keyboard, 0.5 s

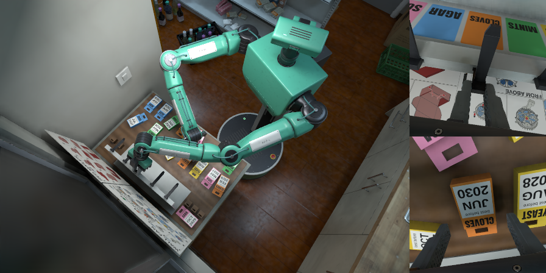R -80 1366 420, -16 97 -20, 78 0 -63, 76. L -312 1171 278, -32 87 -38, 77 0 -64, 17. Base. Camera 1441, 1 93 36, 100 -1 0

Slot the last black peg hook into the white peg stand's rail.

R> f37 L> f18 s1 x17
